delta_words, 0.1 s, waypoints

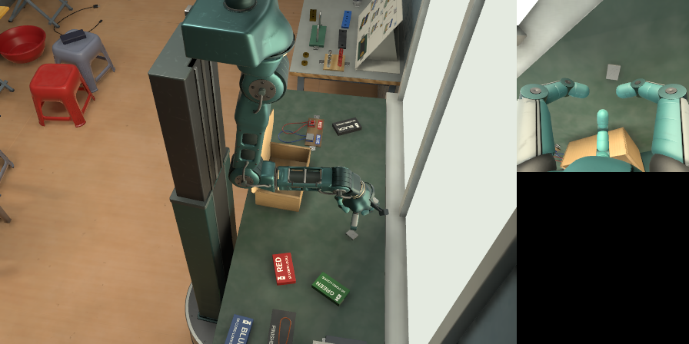R 284 1307 908, 3 100 5, -95 5 -30, 44, tips 0 -31 136, 26 15 136, -26 15 137. Base. Camera 2180, -1 76 64, 100 2 0

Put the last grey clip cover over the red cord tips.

R down 45 near 27 tipnear 3 cw 6 tipleft 2 close 1t500501500i500500500m501499500 B500500500
